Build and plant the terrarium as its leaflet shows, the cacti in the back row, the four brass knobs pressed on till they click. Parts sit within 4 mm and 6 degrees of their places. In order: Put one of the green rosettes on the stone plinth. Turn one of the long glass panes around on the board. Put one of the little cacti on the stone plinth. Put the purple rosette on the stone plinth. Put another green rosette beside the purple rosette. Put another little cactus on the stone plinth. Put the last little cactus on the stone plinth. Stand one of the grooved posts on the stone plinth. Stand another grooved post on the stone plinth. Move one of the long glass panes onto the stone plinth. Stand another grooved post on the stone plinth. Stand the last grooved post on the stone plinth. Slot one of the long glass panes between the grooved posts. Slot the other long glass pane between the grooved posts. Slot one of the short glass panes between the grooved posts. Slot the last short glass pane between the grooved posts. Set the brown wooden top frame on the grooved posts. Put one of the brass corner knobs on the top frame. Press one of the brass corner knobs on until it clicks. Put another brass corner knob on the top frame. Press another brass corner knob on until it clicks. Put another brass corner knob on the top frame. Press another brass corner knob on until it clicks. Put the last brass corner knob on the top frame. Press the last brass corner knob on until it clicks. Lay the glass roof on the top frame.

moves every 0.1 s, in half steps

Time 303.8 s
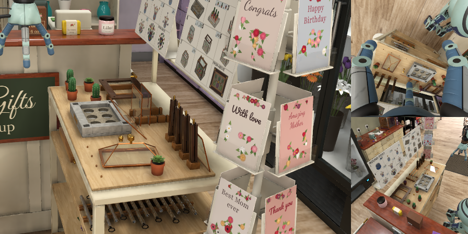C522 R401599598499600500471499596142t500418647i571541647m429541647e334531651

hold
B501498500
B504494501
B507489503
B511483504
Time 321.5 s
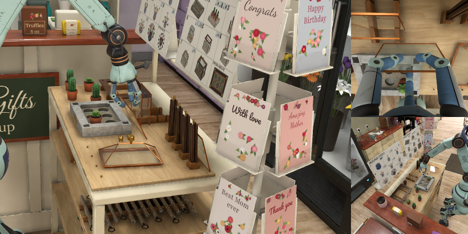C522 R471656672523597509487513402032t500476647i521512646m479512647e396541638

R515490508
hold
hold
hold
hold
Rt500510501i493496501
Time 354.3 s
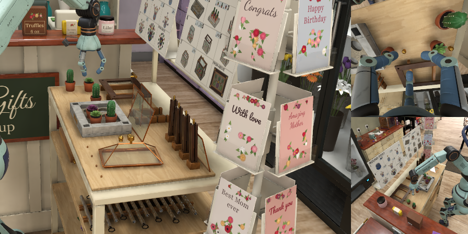C522 R423655744503600498536501593056t500464646i531518646m469518646e388555674

R482538593503504503500
R483536586503504503500
R490528566503504503500
R493518544
R497508521503502500500
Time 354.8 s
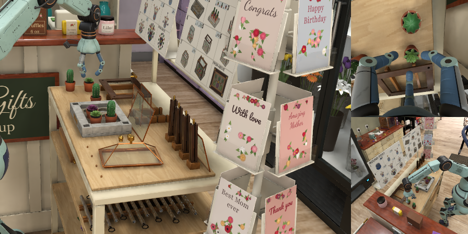C522 R419663764500600499539501592056t500464646i531518646m469518646e389570689

hold
hold
hold
hold
R503512497
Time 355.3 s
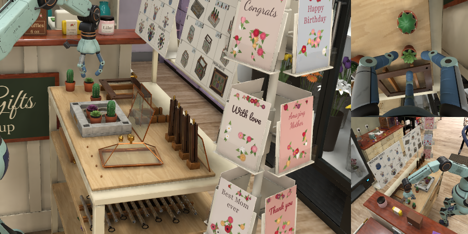C522 R418663765500600500540500592056t500464646i531518646m469518646e389571689

R505524497
R505534497
R503540500
R500536500
R500526500
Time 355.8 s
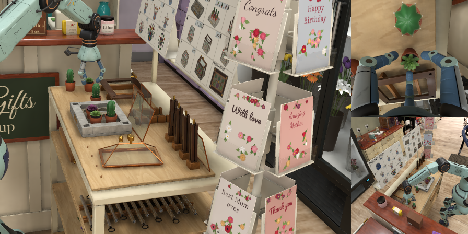C522 R419671765500600500540500592056t500464646i531518646m469518646e390574691

hold
R499504499
hold
R500500500
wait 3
Rt500504500i496498500m504498500
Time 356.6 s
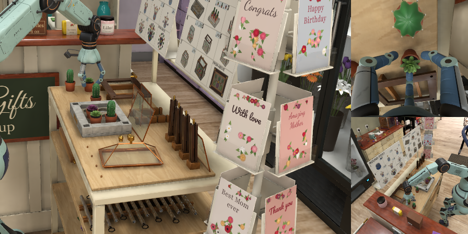C522 R419673765500600500540500592056t500464646i531518646m469518646e390575691

hold
Rt500504500i496498500
Rt500504500i496498500m503498500
Rt500504500i496498500m503498500
Rt500504500i496498500m503498500
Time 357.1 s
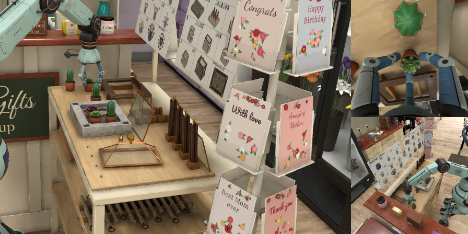C522 R419673765500600500540500592043t500471646i526515646m474515646e390575691

Rt500504500i499499500m503498500
Rt500504500i501500500m503498500
Rt500499500i499499500m501500500
Rt500504498i492495497m506497497
Rt500508497i487492495m511494496
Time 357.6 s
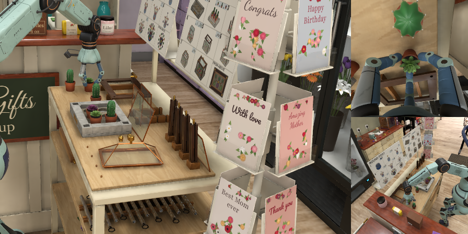C522 R419673765500600500540500592039t500473646i525514646m476514646e390575691

Rt500510496i486492494m512493495
Rt500511496i485492494m513492494
Rt500512495i484491493m515492493
Rm515492494
hold
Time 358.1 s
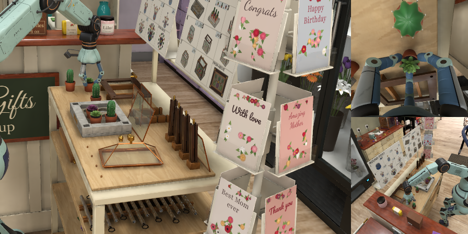C522 R419673765500600500540500592037t500474646i524514646m477513646e390575691

hold
R500480500
R500458500
R497434492
R496422478
